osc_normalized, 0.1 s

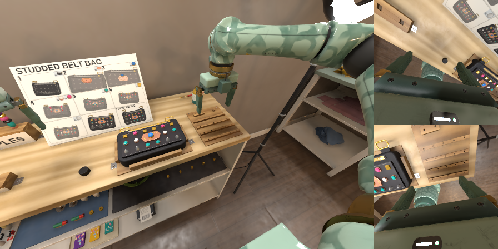R 513 -268 993, 0 0 -100, -1 -100 0, 110. L 563 309 1020, 0 0 -100, 35 -94 0, 110. Base. Camera 183 -30 1282, 67 -27 -70, -37 -93 0

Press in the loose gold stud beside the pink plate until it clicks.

done
